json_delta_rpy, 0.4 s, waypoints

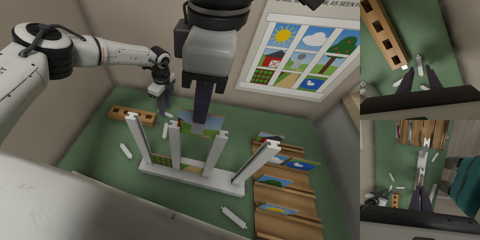R 333 44 1105, 0 0 -100, -100 -7 0, 5. L 577 240 790, 0 0 -100, 98 -19 0, 40. Base. Head 18 53. Camera 140 23 1339, 57 19 -80, 31 -95 0

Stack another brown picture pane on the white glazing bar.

{"right": {"position": {"x": -0.3, "y": 0.1, "z": -93.9}, "rotation": {"roll": 0.0, "pitch": 0.1, "yaw": 0.0}, "grip": 0.00}, "left": {"position": {"x": 0.0, "y": 0.0, "z": -3.6}}, "head": {"pan": -0.1, "tilt": 0.0}}
